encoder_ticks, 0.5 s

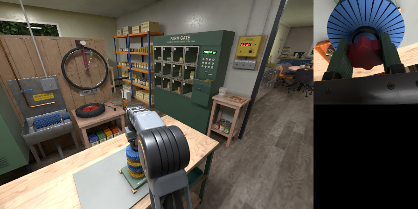R joints 18 17 90 0 72 -5, 497 -144 227, 1 0 -100, 23 97 0, 42. Torso joints 429. Base. Camera 12 109 691, 71 -57 -40, -62 -78 0
2255,2243,3074,2048,2870,1995,42,429,0,0,2048

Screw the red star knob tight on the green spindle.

2254,2246,3072,2047,2876,2678,30,429,0,0,2048
